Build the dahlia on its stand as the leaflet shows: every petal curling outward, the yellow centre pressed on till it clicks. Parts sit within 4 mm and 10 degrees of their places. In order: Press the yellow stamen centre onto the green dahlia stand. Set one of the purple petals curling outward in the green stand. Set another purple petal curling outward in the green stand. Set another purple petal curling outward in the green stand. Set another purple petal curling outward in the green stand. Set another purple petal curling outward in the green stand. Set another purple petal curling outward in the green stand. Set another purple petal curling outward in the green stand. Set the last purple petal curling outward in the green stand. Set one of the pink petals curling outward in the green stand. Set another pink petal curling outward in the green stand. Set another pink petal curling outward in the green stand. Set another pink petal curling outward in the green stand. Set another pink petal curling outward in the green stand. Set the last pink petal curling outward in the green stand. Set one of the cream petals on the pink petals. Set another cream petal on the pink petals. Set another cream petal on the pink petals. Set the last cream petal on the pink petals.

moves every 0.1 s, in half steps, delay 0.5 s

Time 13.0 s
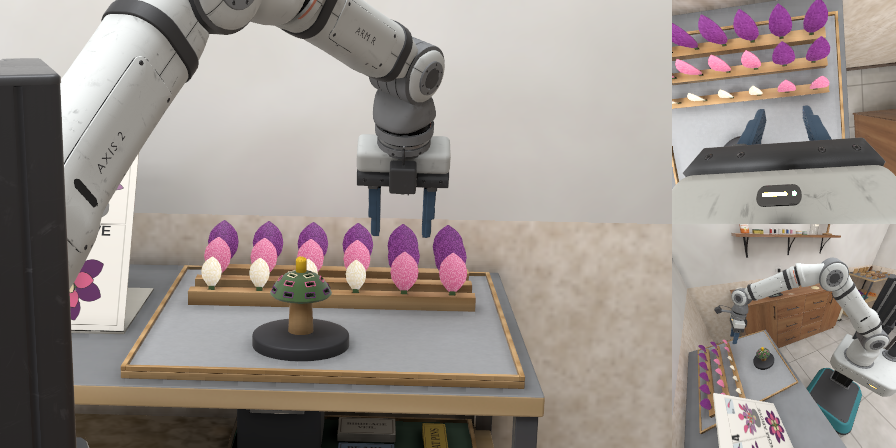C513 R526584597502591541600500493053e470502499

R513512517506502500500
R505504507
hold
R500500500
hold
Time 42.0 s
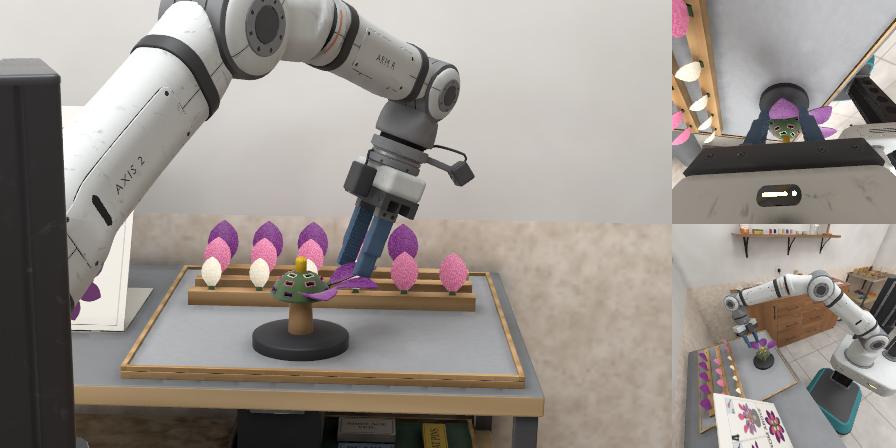C513 R507590573465593486535499406042e475513507

hold
hold
R503490503
R510474505500498500500
R518458519503490492500
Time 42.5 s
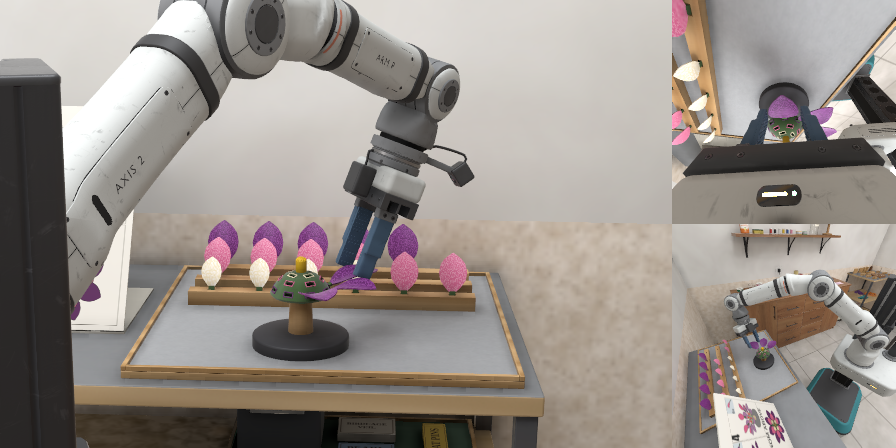C513 R507590572465593486535499406047e475513507

R525450538508478482500
R529456564518464468500
R535470585525452458500
R536486600534444455500
R535500604541438455500
R533510603548436456500
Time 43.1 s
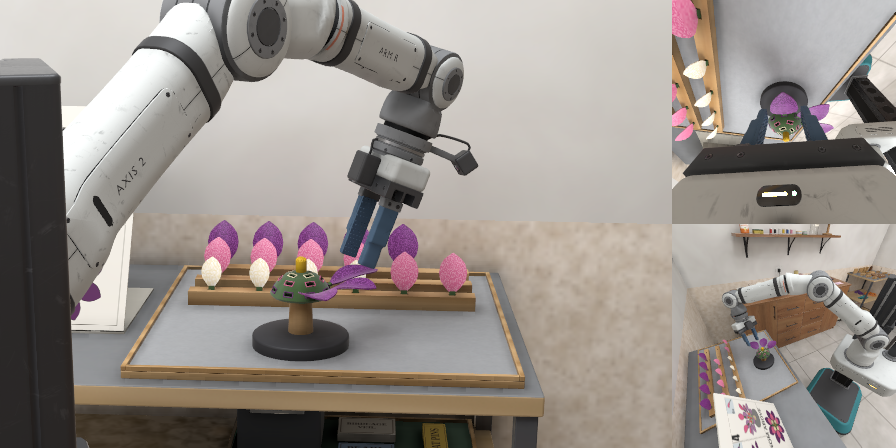C513 R509586574467593486537499407047e476513507

R529514600552436461500
R528522601554438469500
R526530601557440476500
R525536593555446481500
R522540581547454489500
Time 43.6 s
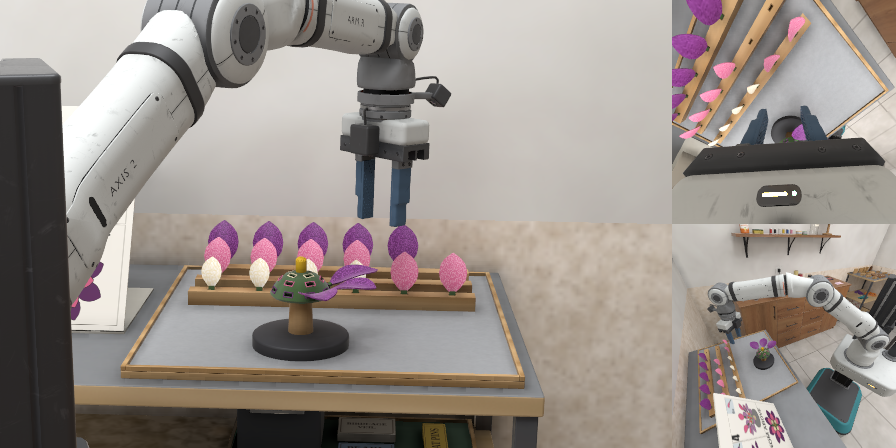C513 R518580594502600502571500430047e470515512

R520540563536466493500
R513536546526478496500
R507524523516488498500
R504510509
R501502502502498499500
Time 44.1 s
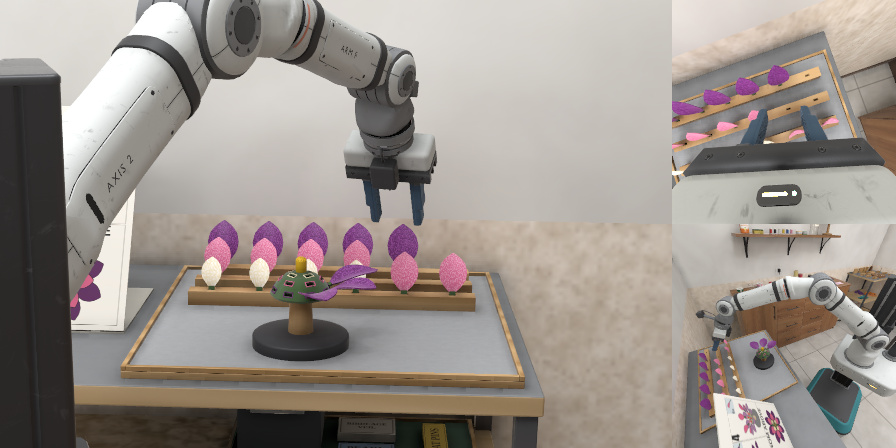C513 R525587621512584554598499479047e472516512

hold
hold
R498508507500500500506
R497516514
R497522520
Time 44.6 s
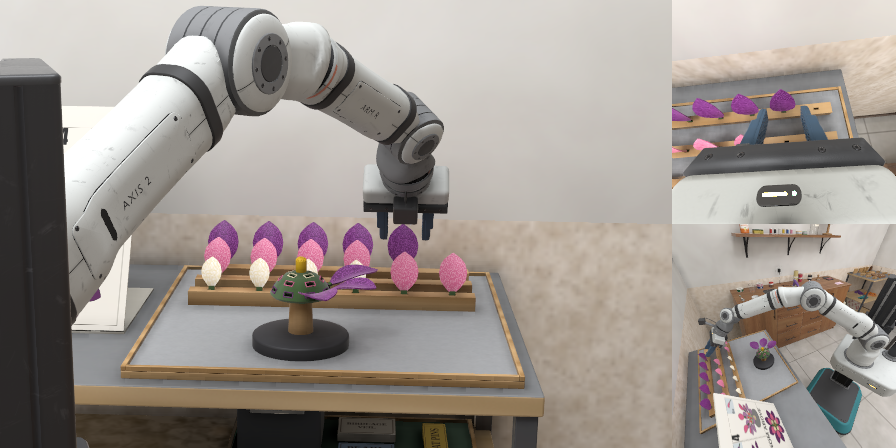C513 R527593629505574567600499493047e476522514

R501522519
R502518516
R502514512
R501506508
hold
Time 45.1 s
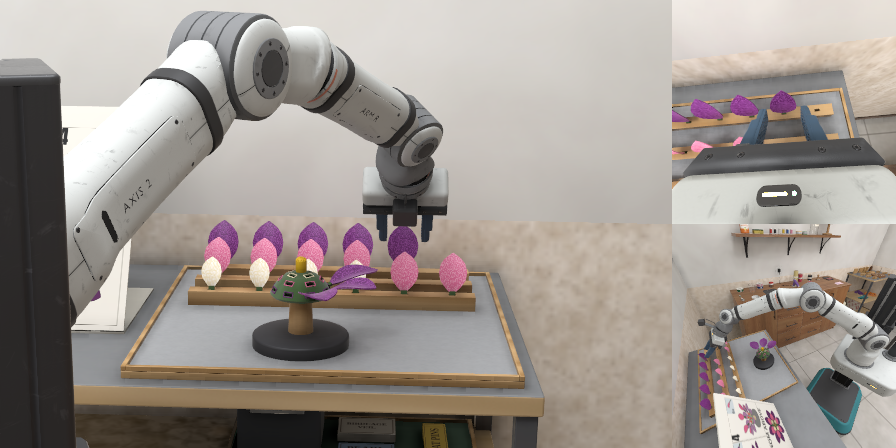C513 R527594630505574567600499494050e476524515

hold
hold
R499500498500500500486
hold
R500500500
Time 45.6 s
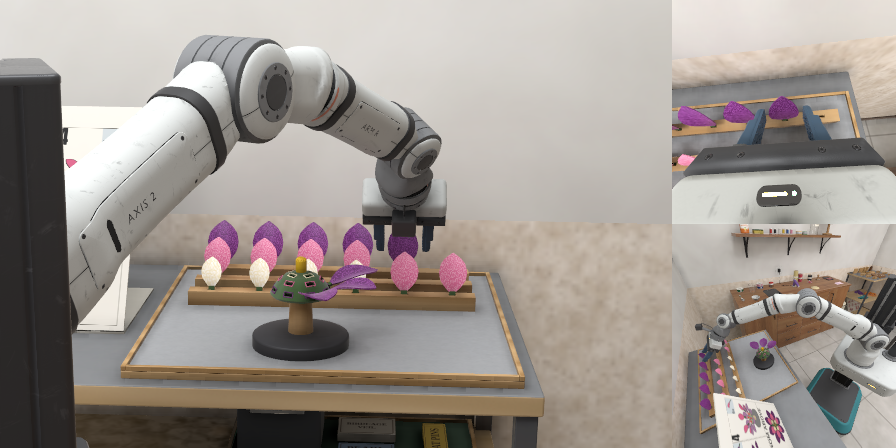C513 R527599634505574567600499494053e477529518

hold
hold
hold
R500490500
R500470500
R494448489492502501500
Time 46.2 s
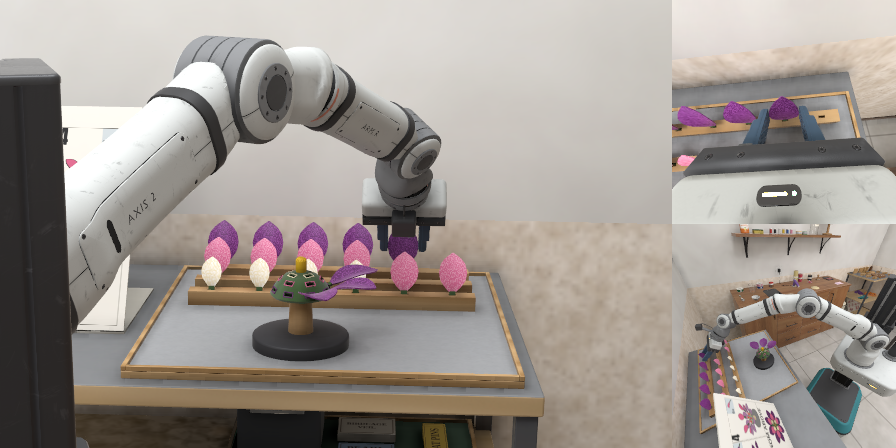C513 R527599634505574567600499494042e477529518

R483432472479508501500
R469430446461514504500
R454442419445518508500
R446460398435522510500
R443476389430526512500
R442490387427526517500
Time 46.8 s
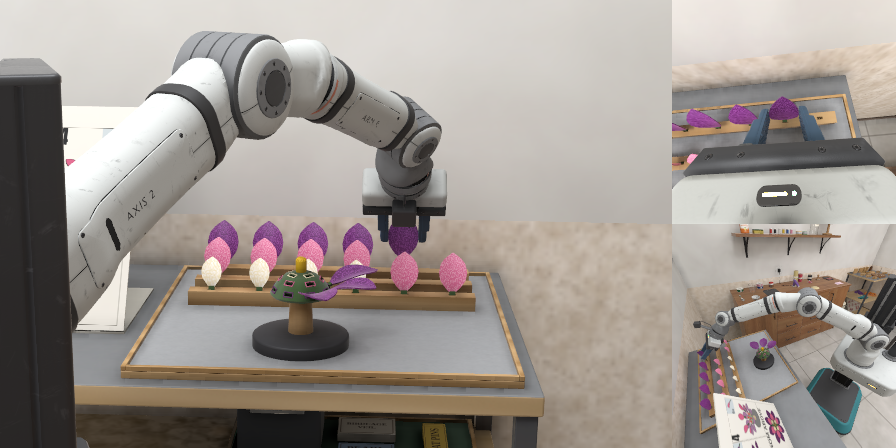C513 R527594634505575566600499493042e476527517

R442504387429526521500
R447516394437522520500
R451524405449518517500
R462530427463512514500
R475530452476508511500
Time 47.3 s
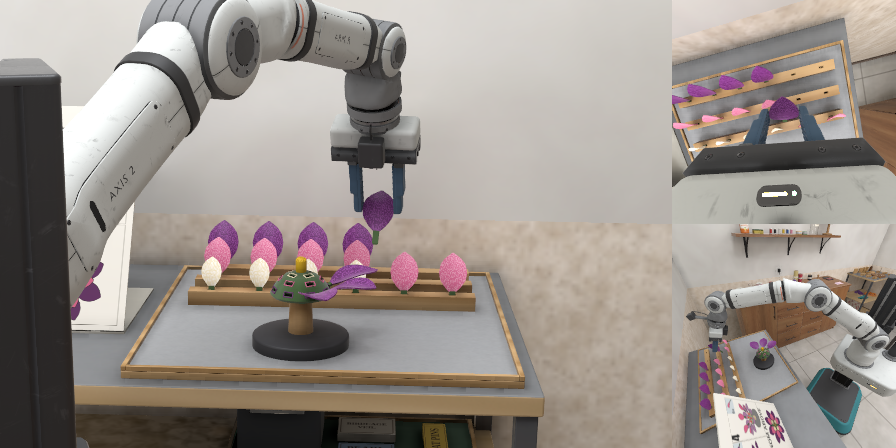C513 R516581614507596527597499477042e468518516

R485524472486504508500
hold
hold
hold
hold
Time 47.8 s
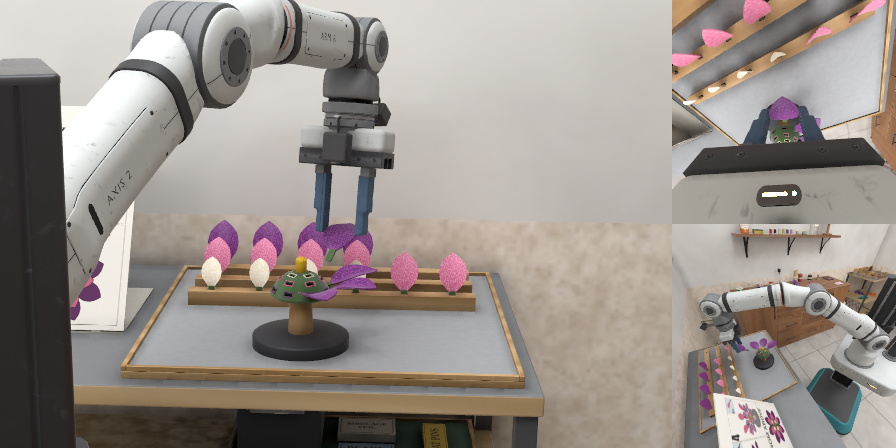C513 R503585589492597477592498460042e467521519

R499502498
R498504494
R496504491501500497500
R496506489
R494504489
R495506491
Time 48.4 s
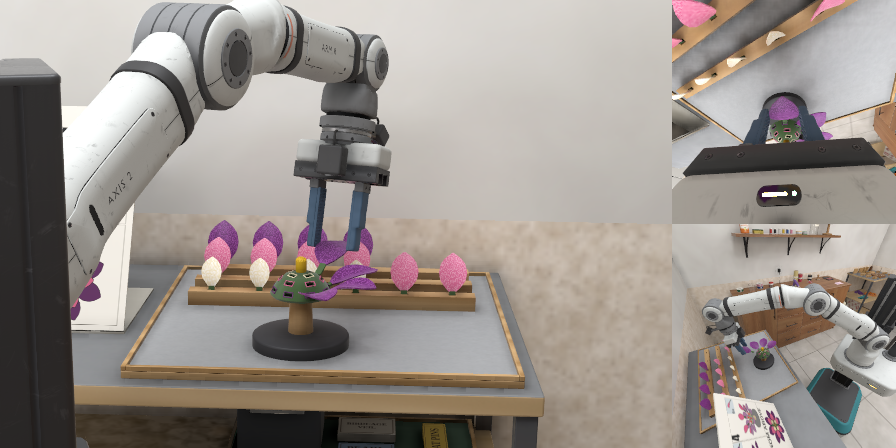C513 R502587587489596474591499459042e467521519

R495506491
R496504491
R496504489
R496504491
R496506489
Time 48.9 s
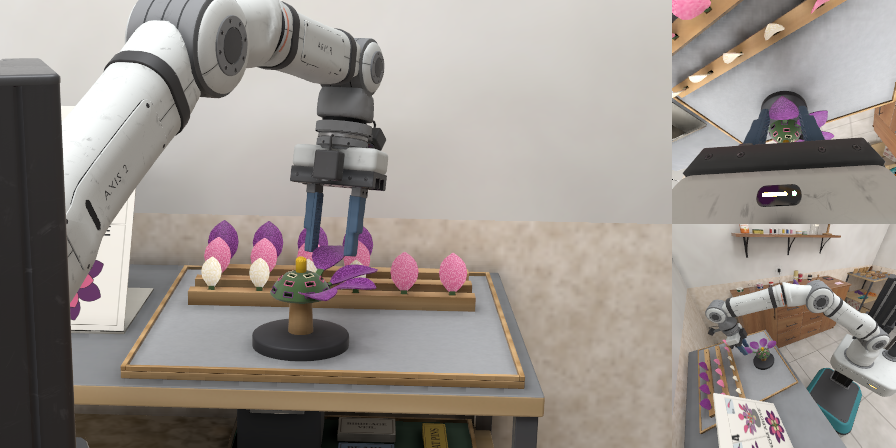C513 R501589585490596474591498459042e466518517

R497504493
hold
hold
R499500498498498501510
R499500498498498501505
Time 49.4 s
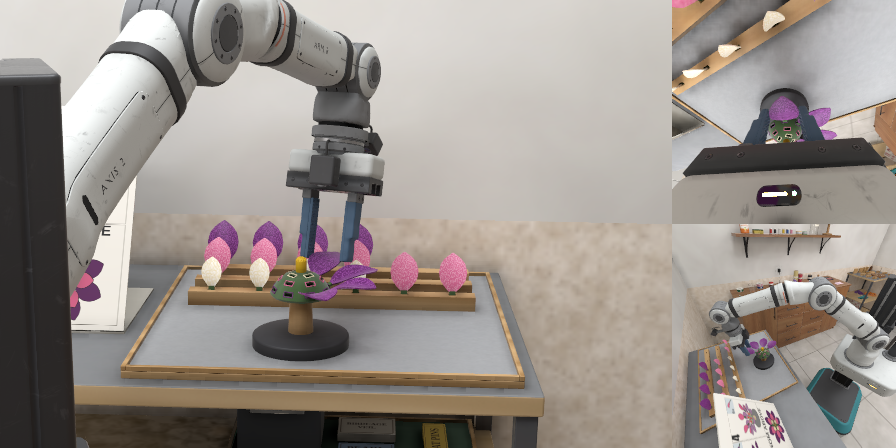C513 R500590583490596474591498459042e465515515

hold
hold
hold
hold
R502498499
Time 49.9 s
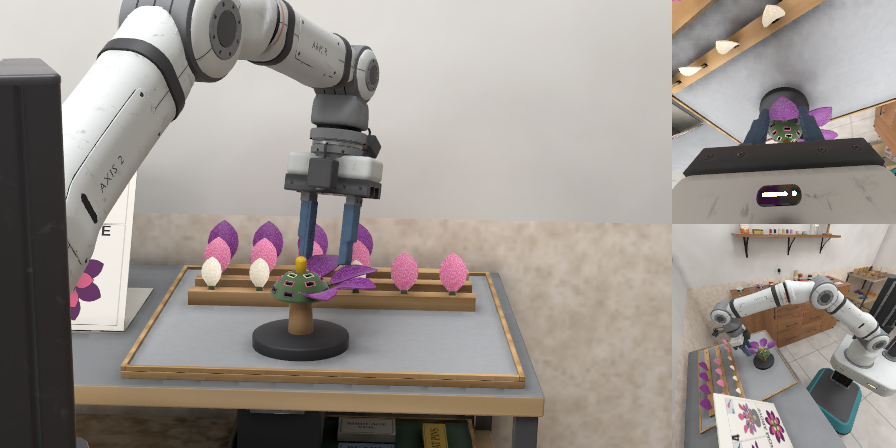C513 R499590582490596474591498460044e465514515

R503484503
R504468511504500499500
R508452527513496495500
R511446547524490491500
R518456576537484486500
R523476600549480483500
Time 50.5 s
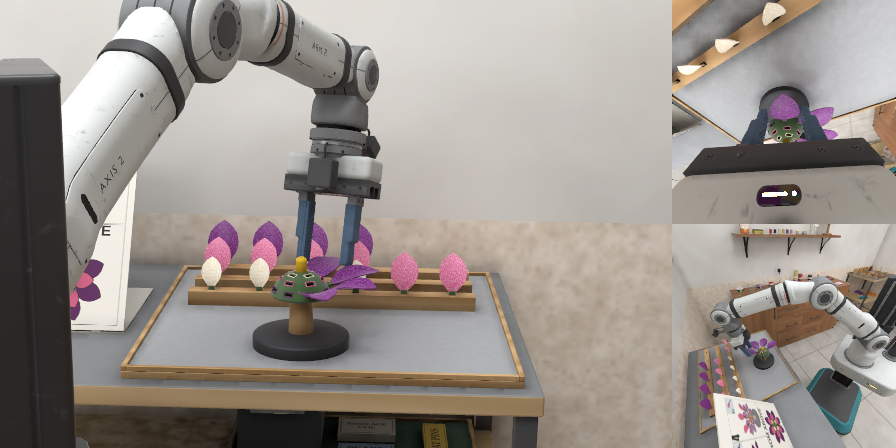C513 R499590582490596473592498460047e465515515

R526498614558478482500
R528512613563476485500
R526524612563474487500
R524536609562476489500
R521544595553480493500
